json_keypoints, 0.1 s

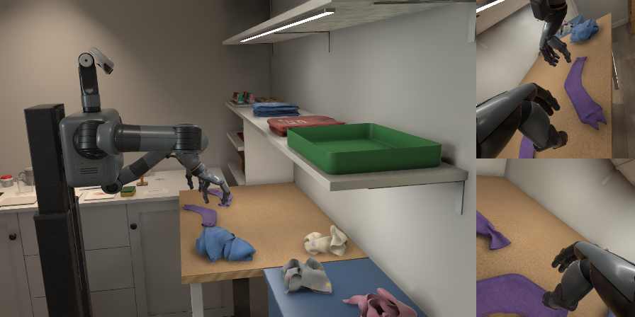R 483 69 910, 0 0 -100, 99 -12 0, 50, tips 17 14 123, 27 80 125, 6 80 125, -16 80 121. L 417 270 911, -1 1 -100, -71 70 1, 42, tips 17 -18 123, 26 -76 124, 6 -76 125, -15 -76 121. Base. Camera 350 -1631 1463, 13 97 -22, 99 -15 -4
{"right": {"points": [483.1, 69.1, 1030.2, 448.4, 73.6, 910.2, 517.9, 65.2, 910.1], "thumb": [16.8, 13.7, 123.5], "index": [26.6, 80.1, 124.9], "middle": [5.6, 80.2, 124.8], "ring": [-15.6, 80.1, 120.8]}, "left": {"points": [417.9, 269.2, 1031.4, 395.2, 291.8, 911.7, 439.2, 248.2, 911.1], "thumb": [16.7, -17.6, 123.3], "index": [26.2, -75.8, 124.3], "middle": [5.6, -76.3, 124.8], "ring": [-15.2, -76.0, 120.8]}, "base": [0.0, 0.0, 0.000]}

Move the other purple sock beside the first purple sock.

{"right": {"points": [468.2, 44.5, 1012.0, 432.8, 48.5, 892.2, 502.5, 40.1, 891.9], "thumb": [16.8, 13.2, 124.2], "index": [27.0, 80.1, 124.9], "middle": [5.6, 80.9, 124.9], "ring": [-15.8, 79.9, 120.6]}, "left": {"points": [401.4, 242.4, 1013.3, 378.4, 265.1, 893.5, 422.9, 220.9, 893.0], "thumb": [16.6, -17.6, 123.2], "index": [26.2, -75.9, 124.3], "middle": [5.6, -76.4, 124.8], "ring": [-15.4, -76.0, 120.8]}}
